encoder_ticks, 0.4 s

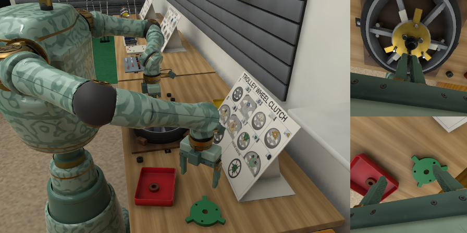R joints 96 38 -116 80 -106 78 -42, 531 -263 84, -1 0 -100, 87 -49 -1, 97. L joints 82 36 -97 123 104 -101 -45, 350 115 106, 1 0 -100, 26 -97 0, 8. Torso joints 388. Base. Camera 504 -908 679, -6 86 -51, 100 6 -1
3142,2477,729,2956,847,2931,1567,97,2985,2455,944,3444,3235,903,1532,8,388,0,0,2048

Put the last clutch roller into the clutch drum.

3075,2472,716,2797,898,2875,1124,103,2985,2455,944,3445,3235,903,1531,0,388,0,0,2048
